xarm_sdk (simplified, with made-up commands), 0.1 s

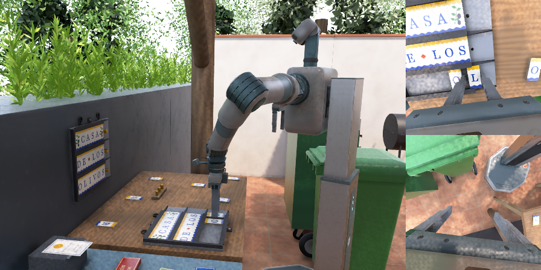R 346 -414 1036, 0 0 -100, 0 100 0, 128. L 237 508 835, 0 0 -100, 43 -90 0, 46. Base. Camera -401 1556 1367, 55 -82 -18, -83 -56 1
right.set_servo_cartesian([345.7, -414.0, 1036.2, 179.8, 0.1, 179.9])
right.set_gripper_position(850)
left.set_servo_cartesian([236.7, 507.5, 835.1, 179.9, 0.1, 25.8])
left.set_gripper_position(304)
base.move(0.0, 0.0, 0.0)

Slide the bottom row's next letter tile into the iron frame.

right.set_servo_cartesian([345.3, -414.2, 1036.5, 179.8, 0.2, 179.9])
left.set_servo_cartesian([260.5, 497.0, 865.5, 179.9, 0.1, 32.8])
base.move(-0.1, 0.0, 0.0)
